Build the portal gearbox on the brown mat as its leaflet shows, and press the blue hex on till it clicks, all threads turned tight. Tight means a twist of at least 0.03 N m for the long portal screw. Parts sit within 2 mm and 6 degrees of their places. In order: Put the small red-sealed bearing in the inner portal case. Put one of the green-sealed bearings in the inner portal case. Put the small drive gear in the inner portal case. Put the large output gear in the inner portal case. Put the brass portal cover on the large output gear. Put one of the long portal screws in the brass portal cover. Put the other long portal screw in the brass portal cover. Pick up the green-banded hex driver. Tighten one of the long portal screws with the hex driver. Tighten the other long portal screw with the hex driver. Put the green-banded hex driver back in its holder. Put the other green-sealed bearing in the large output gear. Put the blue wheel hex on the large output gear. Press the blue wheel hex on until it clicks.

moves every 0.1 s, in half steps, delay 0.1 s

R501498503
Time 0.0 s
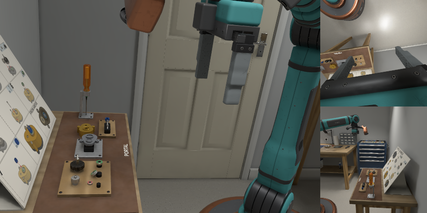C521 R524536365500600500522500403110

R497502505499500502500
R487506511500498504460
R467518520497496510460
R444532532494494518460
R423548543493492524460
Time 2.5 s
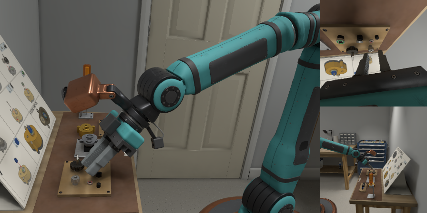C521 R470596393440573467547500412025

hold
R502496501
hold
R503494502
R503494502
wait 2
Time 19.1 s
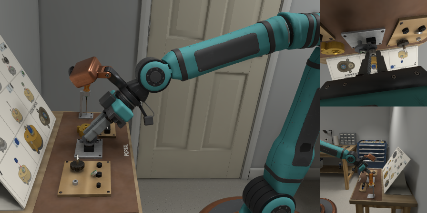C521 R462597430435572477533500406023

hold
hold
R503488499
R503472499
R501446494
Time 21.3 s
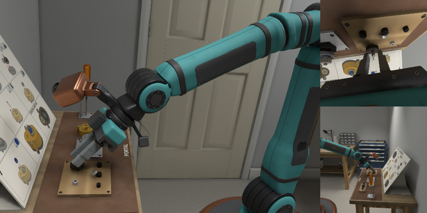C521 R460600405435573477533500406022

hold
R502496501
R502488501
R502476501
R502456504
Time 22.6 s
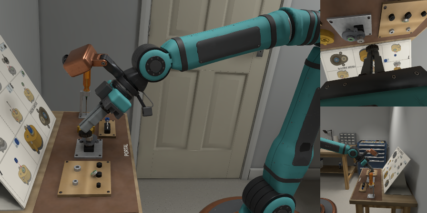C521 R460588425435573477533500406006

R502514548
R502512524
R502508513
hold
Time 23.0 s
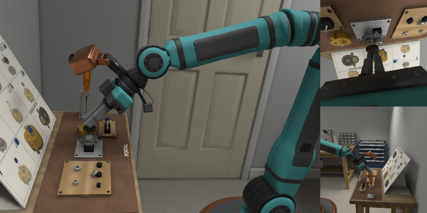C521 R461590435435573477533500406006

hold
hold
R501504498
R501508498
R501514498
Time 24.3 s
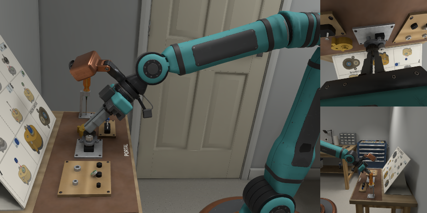C521 R460594436435572477533500406006

hold
hold
R502492501
R502482501
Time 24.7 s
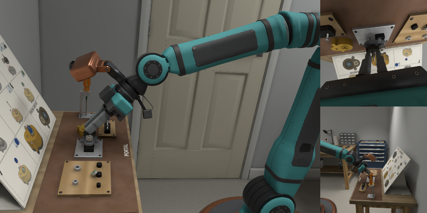C521 R461595436435572477533500406014

R501462503501502498500
R501442503501506498500
R496438514501516494540
R492448530502530489540
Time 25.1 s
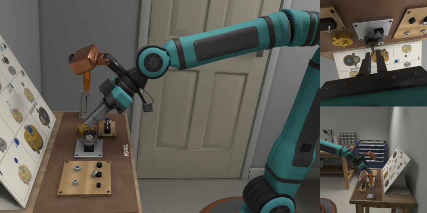C521 R460589436435573479531500405015

R487470546504540486540
R485488556502544485526
R483502560502546485500
R485512561500546484500
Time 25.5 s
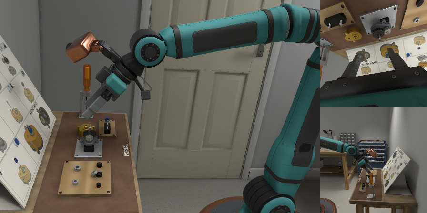C521 R458584443438578493510499401072

R485522556500548484500
R488532551500548484500
R491542543500546484500
R493546535497546485500
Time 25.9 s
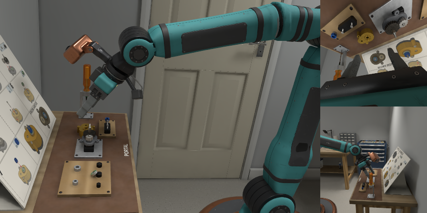C521 R456588452446584509483499401072

R495546525496540486500
R498538515497534489500
R500528507498524492500
R502518504499516495500
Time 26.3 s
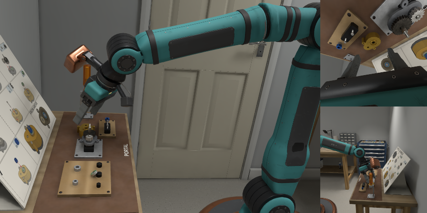C521 R454596456456588518461499408072

hold
hold
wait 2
R503506499
R504516498
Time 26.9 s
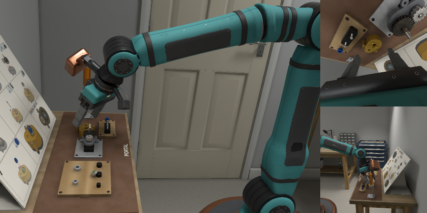C521 R455598457459589520457500410072

R504528498
R503534499
R503530499
R502522501
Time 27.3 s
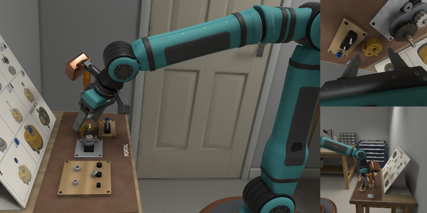C521 R455602456459589520457500410072

R502512501
R502506501
hold
R503500499
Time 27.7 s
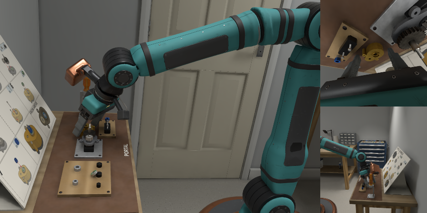C521 R455605456459589520457500410072

hold
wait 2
R502498501500502500460
R502498501500502500460
R500498500500500500460
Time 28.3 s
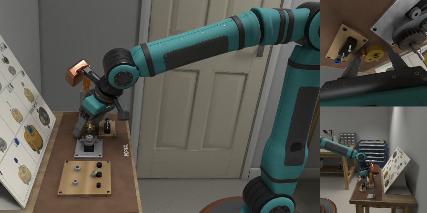C521 R455605456459589520456500410064

R500498500500500500490
R500496500500498500490
R502490501500496500490
R503482499500490500500
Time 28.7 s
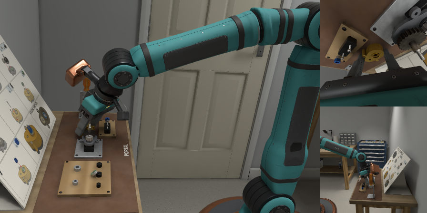C521 R455605456459589520456500410051

R503474499500474500500
R502472497500454500500
R502468497500436500500
R503464495500424500500
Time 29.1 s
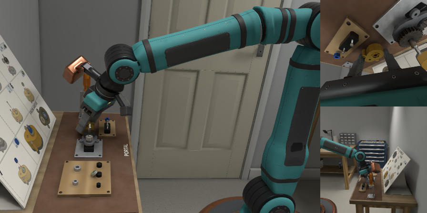C521 R455602456457589515468500405051

R504462493499416502500
R506462490499412502500
R505464487499412502500
R506464485499412502500
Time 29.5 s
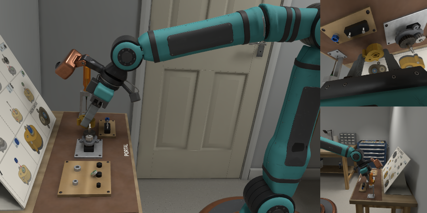C521 R455597455455589494513500401051

R507464483499412502500
R509466480500412500500
R510468476500412500500
R510470476498412499500
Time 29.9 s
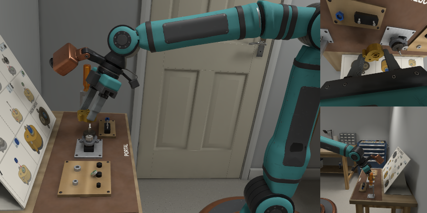C521 R456592452463589473560500420051

R513472475498412499500
R514476473498410499500
R515478471500410500500
R516480470501412498500
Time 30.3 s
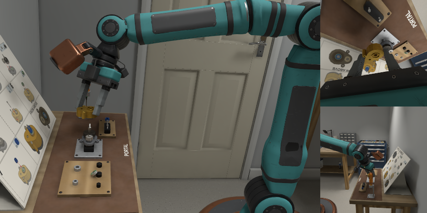C521 R458587448481589459591501459051

R517484468501412498500
R517486468501412498500
R515490467499412497500
R515492467499412497500
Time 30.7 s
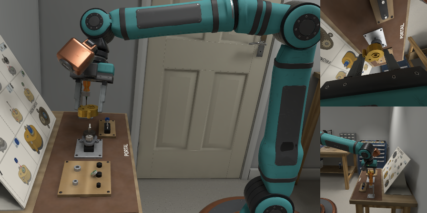C521 R460584443503589455600501508051

R515496467501412498500
R517500468501412498500
R516504470501416498500
R513510475501422498500
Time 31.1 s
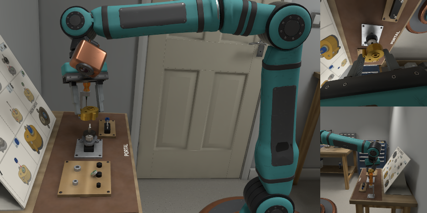C521 R462584438525589462583501556051

R508510482501440498500
R506510490501456498500
R505506496500474500500
R503504499500486500500
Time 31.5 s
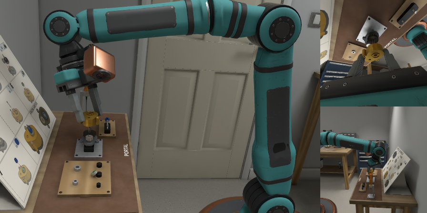C521 R463586434538589474556500583051

hold
hold
hold
R503506499
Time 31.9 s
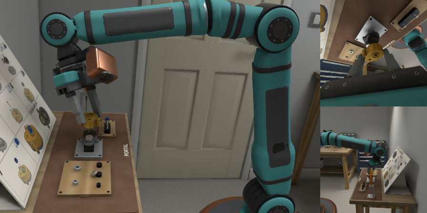C521 R463586434539589477551500586051

R503514499
R503526499500498500500
R503532499
R503536499
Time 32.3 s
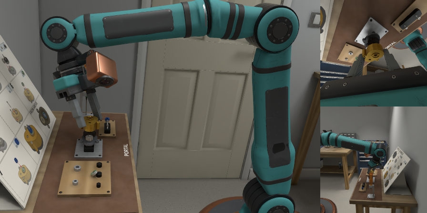C521 R464589434539589477550500586051

R502536501
R502532501
R502526501
R503518499
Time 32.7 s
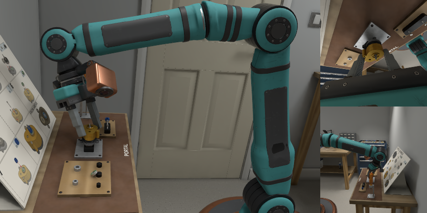C521 R464596434539589477550500586051

R503512499
hold
hold
hold
R502504501499500502510
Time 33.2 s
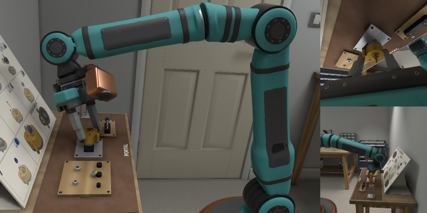C521 R464597434540589477550500586051

R502504501499500502508
hold
hold
R501494498
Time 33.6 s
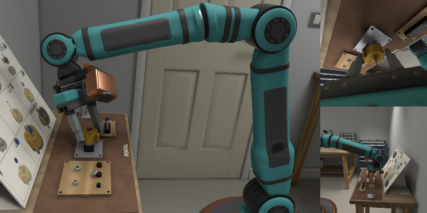C521 R464598434539589477550500586059

R501484498
R501472498500504500500
R502460501499516497500
R502454504499532497500
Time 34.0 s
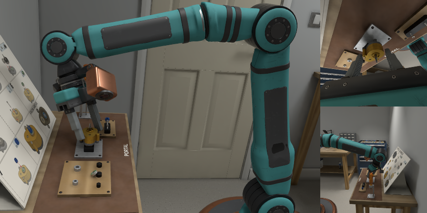C521 R464596434539589477551500586059

R506456510496554495500
R507464516496570495500
R509474524493580496500
R508482526493584496500
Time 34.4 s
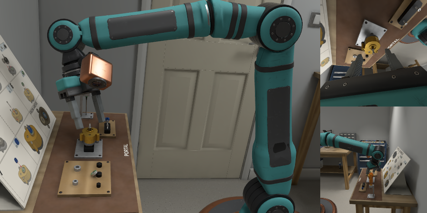C521 R464590435534588466571500571059

R509486528490584497500
R509490531490584497460
R509494531491582499500
R509496531493580500500
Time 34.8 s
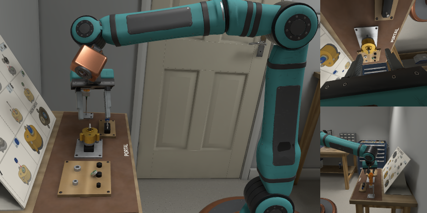C521 R465588440516585450596500529059

R509498531493578500500
R509500531492578502500
R508504533492576502500
R511504532492576505500
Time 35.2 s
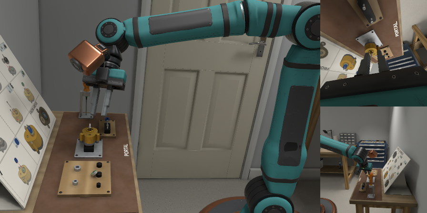C521 R466588445492583444599499484019

R509508531494576506500
R509510531494574506500
R509512528496574507500
R509514528496572507500
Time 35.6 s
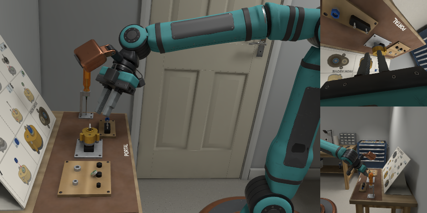C521 R468589450466580450582499443019

R508516526496572507500
R509518524498572508500
R508522518499570506500
R507524516500568507500
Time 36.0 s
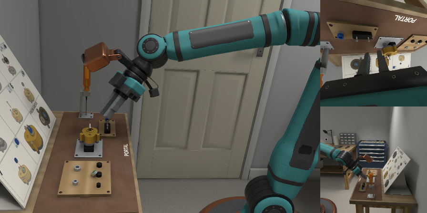C521 R469592455446577466552499415019

R504522509499562509500
R503520506499554509500
R502516504499538506500
R501514503501522503500
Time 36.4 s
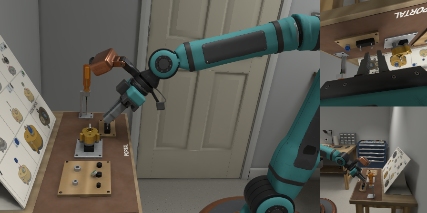C521 R469596457435575488518500402019

R502512501
R502510501500504500500
hold
R502502501
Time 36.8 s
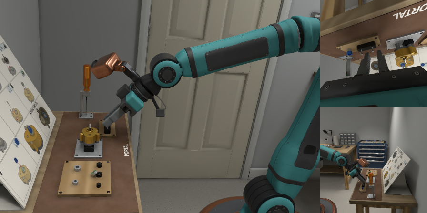C521 R469599457433574495508500400019

hold
hold
hold
R503498499500500500481
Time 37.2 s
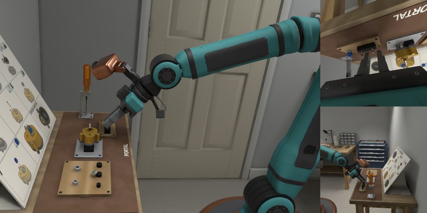C521 R469599457433574495508500400019

hold
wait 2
R502496501
R502488501
R502474501
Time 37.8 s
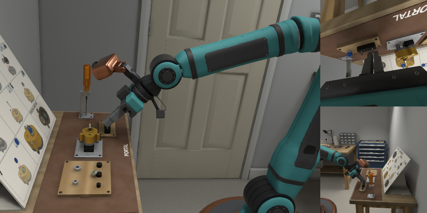C521 R469599457433574495508500400005

R502450501
R499428497
R489414475502490501500
R476412446502480501500
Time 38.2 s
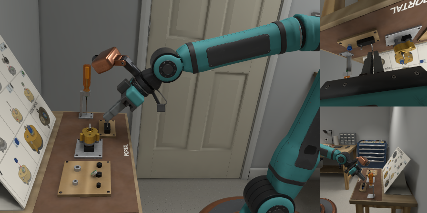C521 R469593457433574495508500400005

R460434414500472500500
R451460394499470502500
R450492389497470501500
R452516397499470502500
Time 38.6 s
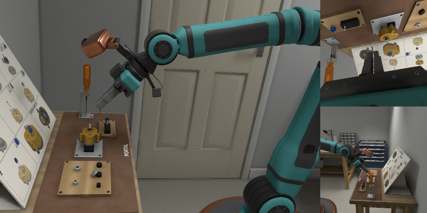C521 R464581446434574487520501402005

R467528422497476501500
R478532450499482502500
R491524476
R498516492500494500500
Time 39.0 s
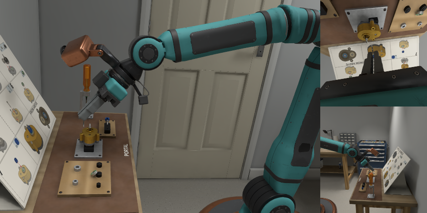C521 R457585431437574477534500406005

R501508498
hold
hold
hold
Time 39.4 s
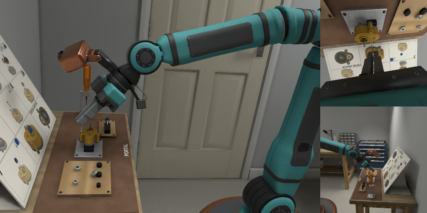C521 R456587430437574476537500407005

R503502499
R503508499
R501510498
R500508500
R502504501
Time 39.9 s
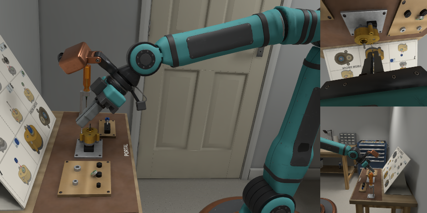C521 R456589430437574476537500407005

hold
hold
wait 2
R500506500
R500512500
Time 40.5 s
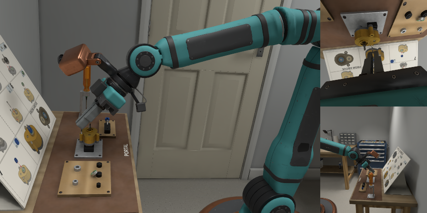C521 R456589430437574476537500407005

R502518501
R502518501
R503514499
R503508499
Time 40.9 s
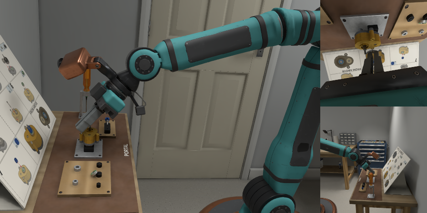C521 R456592430437574476537500407005

R503504499
hold
hold
R502500501500500500510
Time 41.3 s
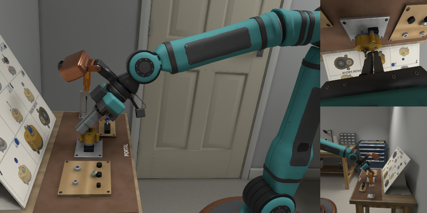C521 R456593430437574476536500407005

R502500501500500500508
hold
hold
R503492499
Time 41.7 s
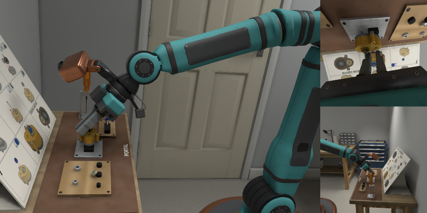C521 R456594430437574476537500407013

R503482499
R504468509500502500500
R510456527500508500500
R519454555500514500507
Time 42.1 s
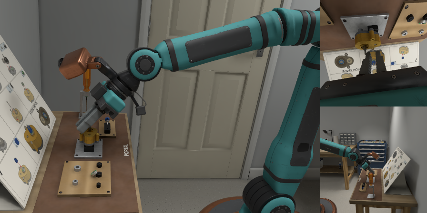C521 R457591431437574476536500407013

R531462588500522500500
R541478612500526500500
R545492624500530500500
R543510623500530500500
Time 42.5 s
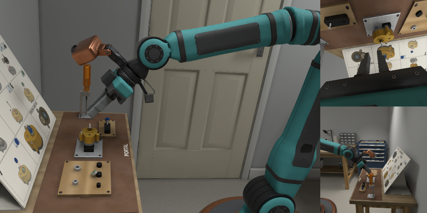C521 R461585445435574483525500403020

R540532617501530498500
R531550593501524498500
R520564556
R511560525
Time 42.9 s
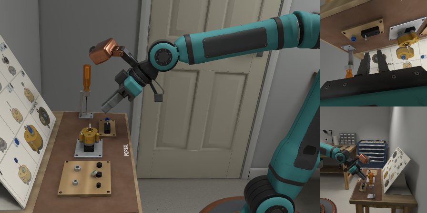C521 R467591463433574493509499400020

R505546508
R503528502
R502514501
hold
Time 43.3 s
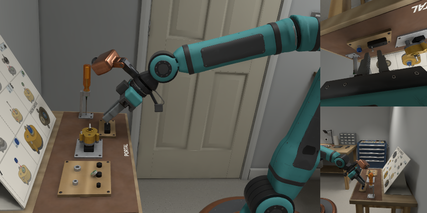C521 R468598465433574495508500400020

R502502501
hold
hold
hold
R501498498500500500481
